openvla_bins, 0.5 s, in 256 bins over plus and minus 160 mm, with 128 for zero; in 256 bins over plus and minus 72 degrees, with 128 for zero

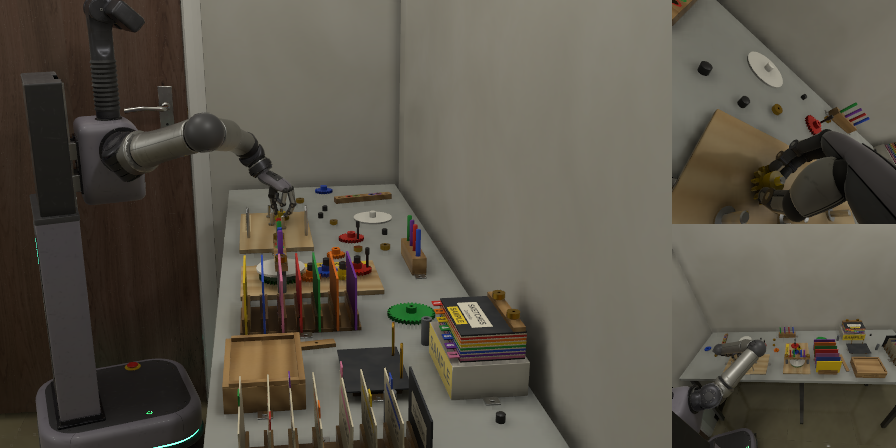R -142 -33 2154, 1 95 30, 92 11 -38, 18, tips 13 22 104, 20 51 105, 5 53 105, -9 37 47. Base. Camera 655, -1 -95 -30

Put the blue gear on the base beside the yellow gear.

142 92 165 128 110 123 117 128 123 128 128 136 128 128 136 128 128 126 134 128 128 128
